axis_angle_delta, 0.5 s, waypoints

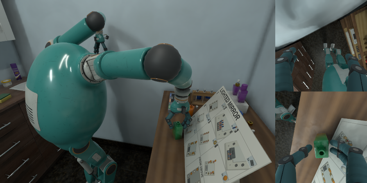R 262 -491 72, -1 0 -100, 78 -62 -1, 47, tips 0 -33 145, 12 31 146, -12 31 146. L 345 228 319, 0 0 -100, 0 -100 0, 126, tips 0 75 145, 12 -74 147, -12 -74 147. Base. Camera -292 -752 559, 65 62 -45, 68 -73 -3

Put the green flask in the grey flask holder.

right position: 0.0 0.0 0.0; gripper: 2.7; thumb: 0.0 1.4 -0.2; index: 0.0 -1.1 -0.1; middle: 0.0 -1.1 -0.1
left position: 0.0 0.0 0.0
base: 0.0 0.0 0.0
